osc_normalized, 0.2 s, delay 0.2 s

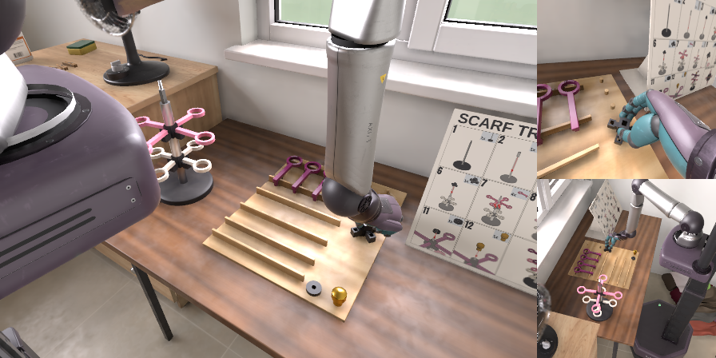R 557 -110 43, 21 33 -92, 84 -54 0, 17, tips 14 31 124, 24 62 126, 6 63 125, -10 40 59, -21 39 54. Base. Camera 51 -325 563, 55 57 -61, 70 -71 -3

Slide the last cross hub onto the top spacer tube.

[-0.020, 0.034, 0.140, -0.006, -0.018, 0.062, 0.95, 0.000, 0.000, 0.000, 0.000, 0.000, 0.000, 0.000, 0.000, 0.000, -0.003, 0.005, -0.006, -0.002, 0.006, -0.006, 0.000, 0.000, 0.000]
